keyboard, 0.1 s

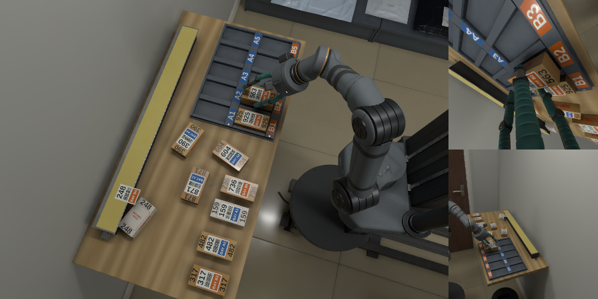R 107 1018 575, -54 83 17, 79 56 -25, 68. Camera 1028, 0 94 34, 100 0 0

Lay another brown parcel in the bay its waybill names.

> f2 x3
